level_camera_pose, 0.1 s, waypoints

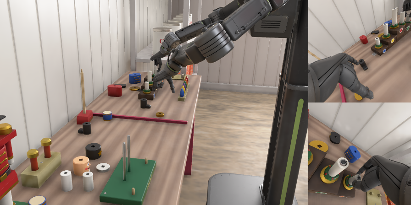R 16 424 1714, 2 100 2, -86 1 52, 9, tips 13 23 104, 13 51 106, 5 37 56, -9 34 50, -18 34 45. L 45 404 1276, 11 96 25, 93 -1 -36, 55, tips 13 7 104, 12 -85 105, 5 -36 62, -8 -34 56, -18 -33 50. Base. Camera 507, 0 34 94, 100 -1 0
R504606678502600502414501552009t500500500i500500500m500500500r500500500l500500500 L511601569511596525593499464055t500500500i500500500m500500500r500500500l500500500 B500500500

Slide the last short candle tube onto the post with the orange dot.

R505604678502600503414500552011t500499500i500502500r501499500 L518601583510598518586501449031t500483500i500517501r500501499l500499499 B500499500
